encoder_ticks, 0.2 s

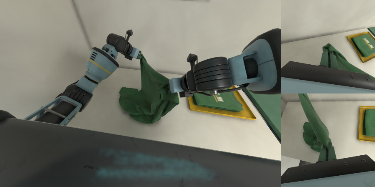R joints 134 32 -121 131 -113 56 -90, 414 -89 326, 56 20 -81, 32 -95 -1, 4. L joints 68 15 -33 77 43 -71 1, 677 110 332, 66 -41 -63, -53 -85 0, 4. Torso joints 516. Base. Head 9 49. Camera 91 12 638, 65 10 -75, 15 -99 0
3573,2416,672,3543,764,2685,1020,4,2818,2219,1677,2928,2533,1235,2054,4,516,0,0,2048,2147,2603

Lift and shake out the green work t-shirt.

3561,2426,639,3546,763,2694,1035,0,2807,2185,1657,2893,2516,1275,2044,1,516,0,0,2048,2147,2603
